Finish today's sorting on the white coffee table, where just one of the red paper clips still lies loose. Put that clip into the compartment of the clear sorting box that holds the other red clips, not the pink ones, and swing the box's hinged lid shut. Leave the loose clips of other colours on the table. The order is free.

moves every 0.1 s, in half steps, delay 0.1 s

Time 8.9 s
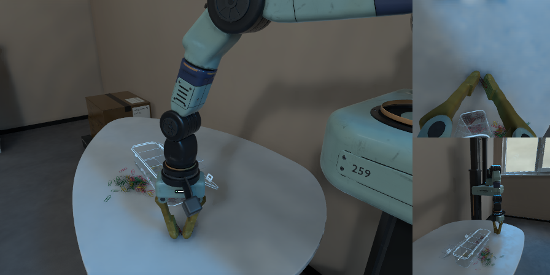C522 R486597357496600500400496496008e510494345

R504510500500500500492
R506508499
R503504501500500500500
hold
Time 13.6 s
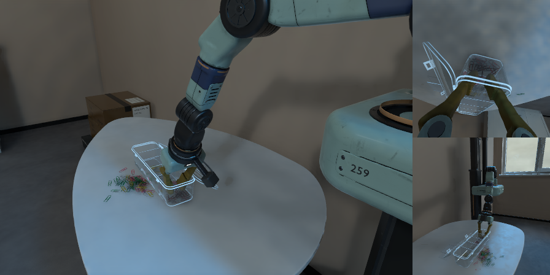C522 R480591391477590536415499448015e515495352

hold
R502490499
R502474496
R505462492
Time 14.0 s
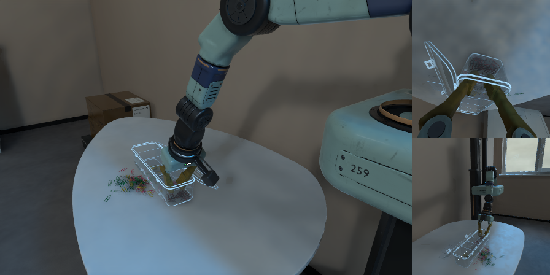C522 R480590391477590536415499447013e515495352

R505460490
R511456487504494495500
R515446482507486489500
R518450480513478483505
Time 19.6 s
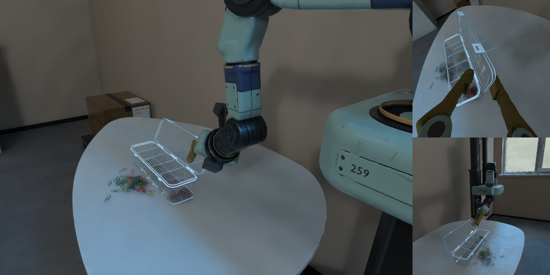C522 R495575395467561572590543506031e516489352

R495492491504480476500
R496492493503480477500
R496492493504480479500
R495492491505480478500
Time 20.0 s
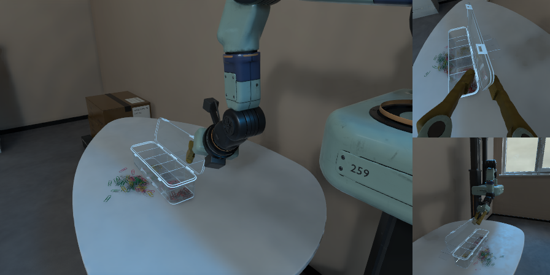C522 R494573394467564569594527520028e516485351

R492494491505480478500
R491494494504480479497
R491494494504482479497
R489494493504482479497
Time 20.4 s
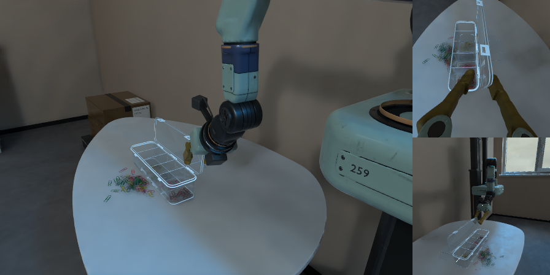C522 R493572392467567567593511535028e516482350

R483494491505482481500
R481494492504482479500
R480496494503486477500
R478496495504490476500
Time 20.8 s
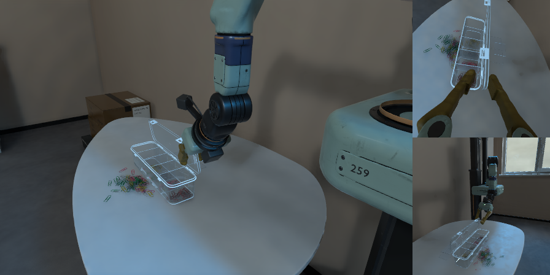C522 R489571391470570565588495547025e515480348

R475494494508492474500
R473494493510494473500
R472500491511498472500
R469508488512500474500
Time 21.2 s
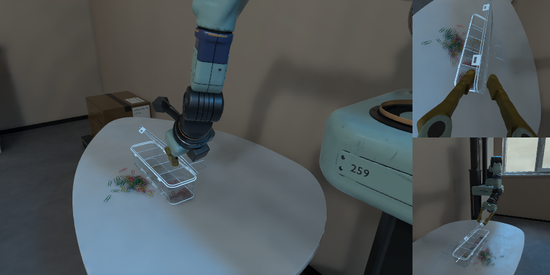C522 R484570390480571567583476550025e512479342

R472516484510500478500
R475522482507500484500
R482524485504500488500
R484522489503500489500
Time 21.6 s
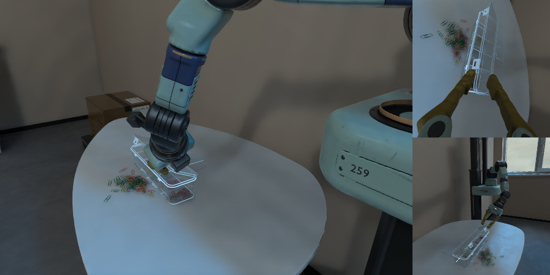C522 R478573386490569572579461547025e507487336

R486518492500500493500
R488514491499502494500
R488512491
R488512491
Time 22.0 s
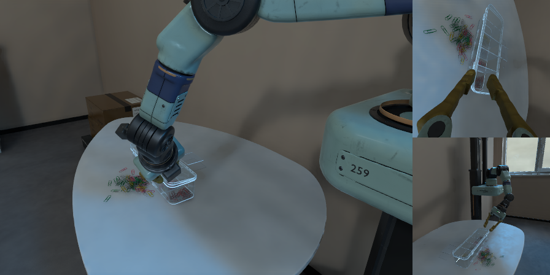C522 R476577385495569573577457547025e505494334

R491514496497500499500
R495518499
R497518499
R498516501
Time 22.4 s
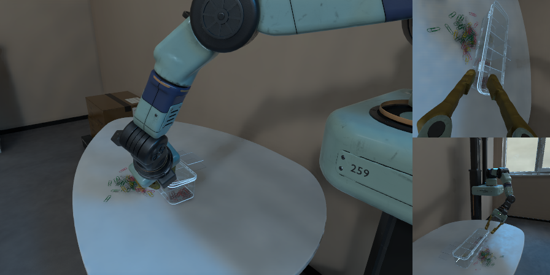C522 R474580384496570572577456546025e505498333

R500510500
R500506500
hold
hold
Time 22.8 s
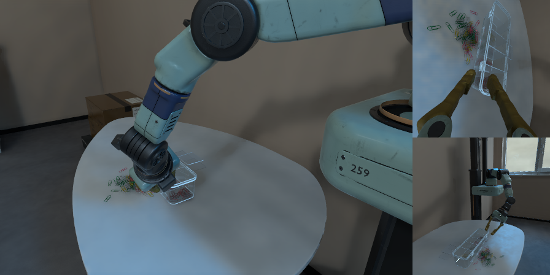C522 R474582384496569572577456547025e505500333

R500502500
hold
hold
hold
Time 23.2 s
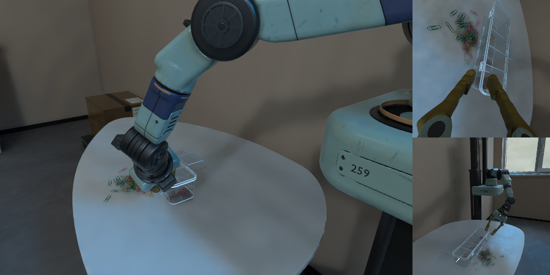C522 R474582384496569572577456547025e505500333

hold
hold
hold
hold
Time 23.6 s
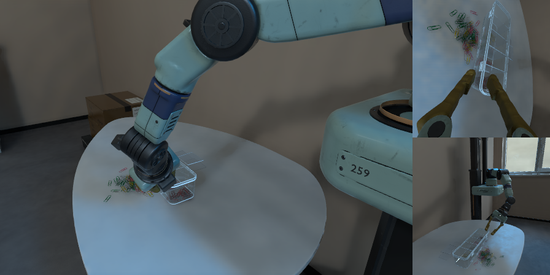C522 R474582384496569572577456547025e505500333

hold
hold
hold
hold
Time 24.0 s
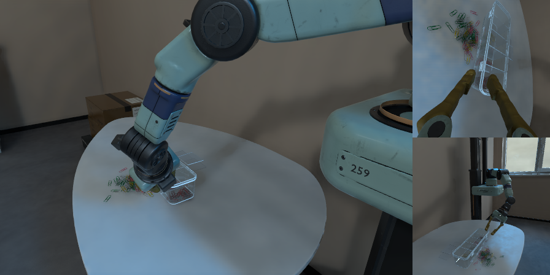C522 R474582384496569572577456547025e505500333

hold
hold
hold
hold
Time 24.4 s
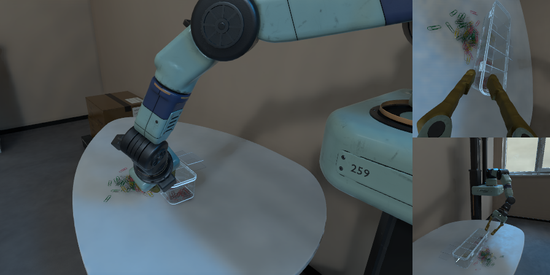C522 R474582384496569572577456547025e505500333

hold
hold
hold
hold
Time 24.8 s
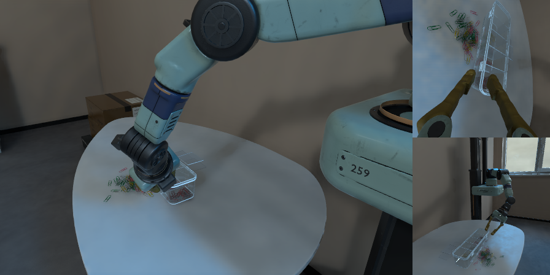C522 R474582384496569572577456547025e505500333

hold
hold
hold
hold
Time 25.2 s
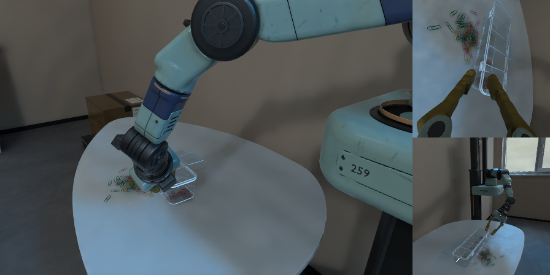C522 R474582384496569572577456547025e505500333

hold
hold
hold
hold
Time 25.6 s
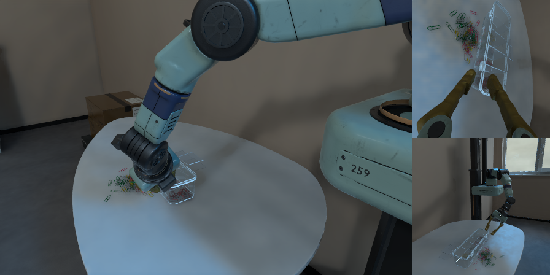C522 R474582384496569572577456547025e505500333

hold
hold
hold
hold
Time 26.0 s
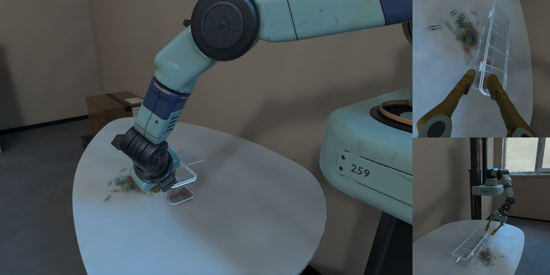C522 R474582384496569572577456547025e505500333

hold
hold
hold
hold
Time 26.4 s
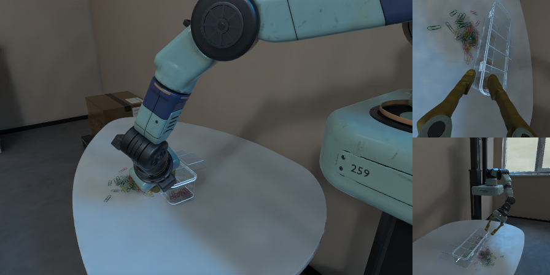C522 R474582384496569572577456547025e505500333

R498480501496500500500
R499456498492498502531
R509430492484494505500
R520418483478492506540
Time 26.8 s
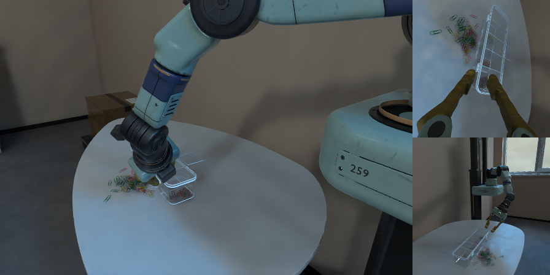C522 R474576383494572569577459549025e505494334

R528414476475490508540
R531424474475490508540
R527442479479492508540
R520462486485494507540
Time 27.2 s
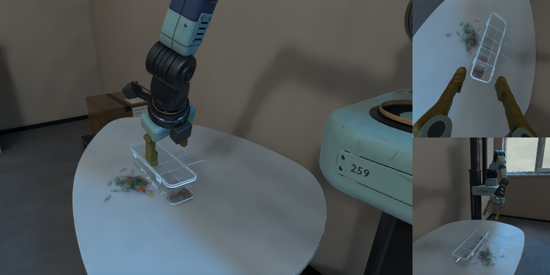C522 R479559378484582554575474561065e513470335

R511482491492498502500
R505494497
R500500500
hold
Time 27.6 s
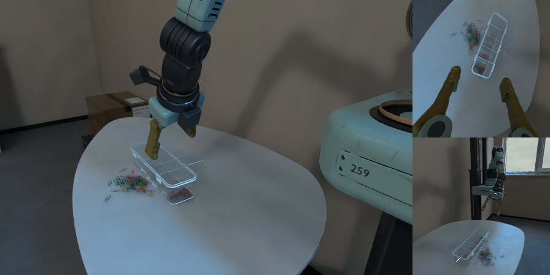C522 R481555377481585550574479564092e518463335

hold
hold
hold
hold
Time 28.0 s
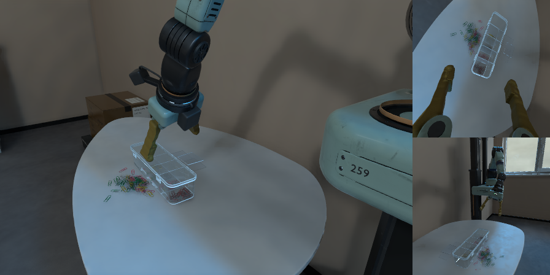C522 R481555377482585550574479564100e518463335

hold
hold
hold
hold
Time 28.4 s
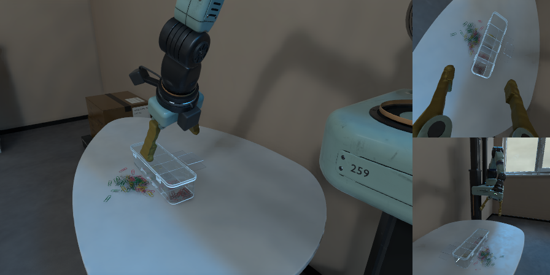C522 R481555377482585550574479563100e518463335

done
